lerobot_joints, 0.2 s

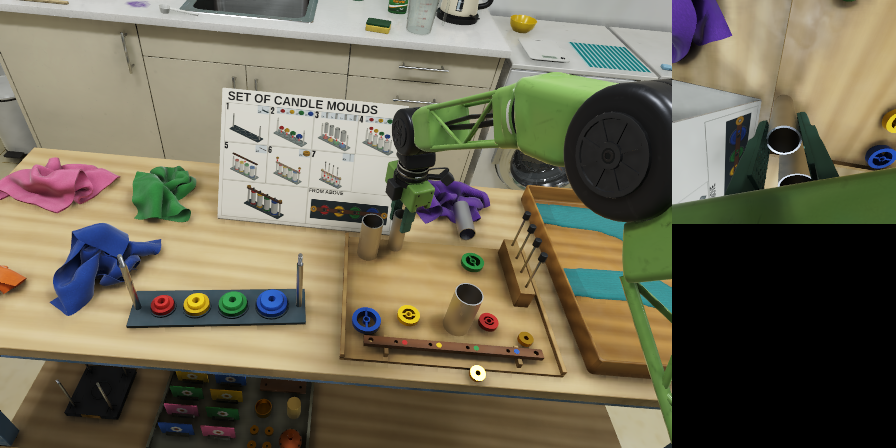R joints 11 49 76 0 55 83, 998 -181 76, 0 0 -100, -100 8 0, 33. Torso joints 570. Base. Camera 445 346 760, 61 -40 -68, -48 -87 8
{"j1.pos": 11.0, "j2.pos": 49.3, "j3.pos": 75.9, "j4.pos": 0.1, "j5.pos": 54.9, "j6.pos": 83.4, "grip.pos": 32, "t1.pos": 570.0, "forward.pos": 0.0, "left.pos": 0.0, "turn_left.pos": 0.0}

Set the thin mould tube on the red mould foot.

{"j1.pos": 11.0, "j2.pos": 48.8, "j3.pos": 75.5, "j4.pos": 0.1, "j5.pos": 55.8, "j6.pos": 83.4, "grip.pos": 22, "t1.pos": 570.1, "forward.pos": 0.2, "left.pos": 0.1, "turn_left.pos": 0.0}
